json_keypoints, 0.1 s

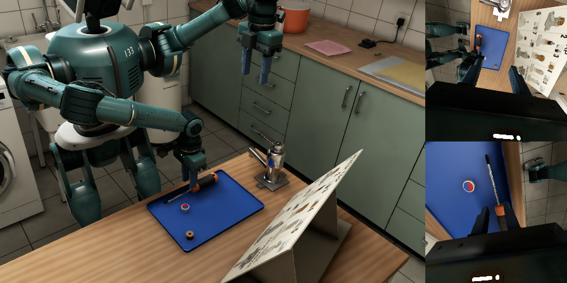R 397 93 60, 1 0 -100, -100 3 -1, 30. L 495 220 425, 1 -2 -100, 100 -1 1, 55. Base. Camera 1101 -419 821, -63 53 -57, 62 78 5
{"right": {"points": [395.4, 92.9, 180.4, 421.7, 91.9, 60.7, 371.9, 93.6, 60.1]}, "left": {"points": [494.5, 223.0, 545.4, 533.0, 219.9, 425.6, 457.5, 221.0, 425.2]}, "base": [0.0, 0.0, 0.000]}

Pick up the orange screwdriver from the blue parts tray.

{"right": {"points": [395.4, 93.1, 180.6, 421.7, 91.9, 60.9, 371.9, 93.8, 60.3]}, "left": {"points": [494.6, 223.1, 545.4, 533.0, 219.9, 425.6, 457.6, 221.1, 425.2]}}
